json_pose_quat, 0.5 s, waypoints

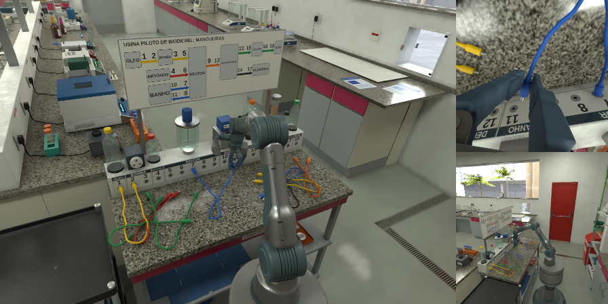R 641 -55 96, 12 4 -99, 35 93 8, 15. Base. Camera -452 389 962, 78 -30 -55, -33 -94 4
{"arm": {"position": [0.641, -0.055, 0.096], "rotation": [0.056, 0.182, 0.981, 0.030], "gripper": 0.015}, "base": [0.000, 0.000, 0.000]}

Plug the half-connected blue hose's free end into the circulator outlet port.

{"arm": {"position": [0.655, -0.058, 0.078], "rotation": [0.049, -0.036, 0.998, 0.003], "gripper": 0.000}, "base": [0.000, 0.000, -0.001]}
